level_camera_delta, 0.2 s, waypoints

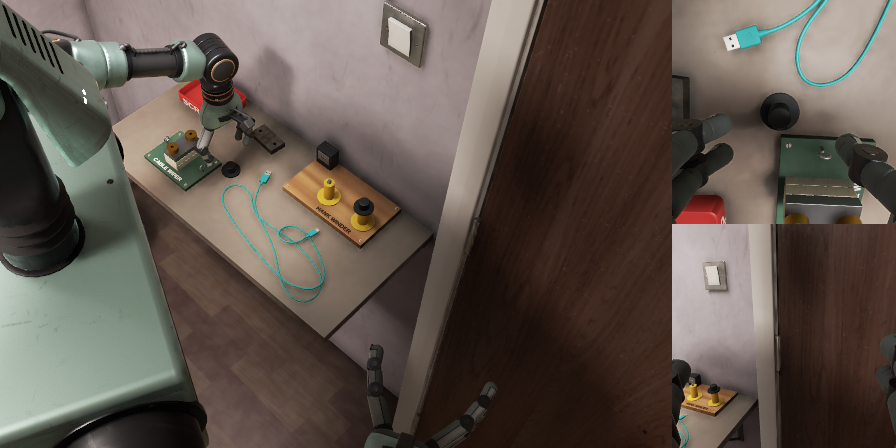R 140 860 391, 38 -7 92, 92 -4 -38, 126, tips 0 -75 146, 12 74 147, -12 74 147. L -194 1123 999, 0 100 0, -67 0 -74, 71, tips 0 45 145, 12 -44 146, -12 -43 146. Base. Camera 1195, 2 81 59, 100 -2 0

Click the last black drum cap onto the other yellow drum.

R500500500 L500514501501500500489t500492500i500508500m500508500 B500500500
